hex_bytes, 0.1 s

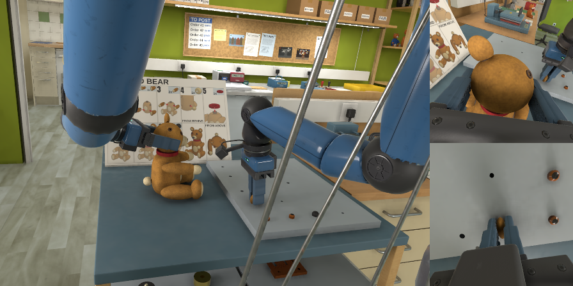R 138 383 763, 11 99 3, 28 0 -96, 13. L -102 266 825, 82 30 48, 50 0 -86, 81. Base. Camera 417, 2 31 95, 100 -8 0

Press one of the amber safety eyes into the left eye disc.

8067F67817F98007E5FFF8008008008008008003D6800800800
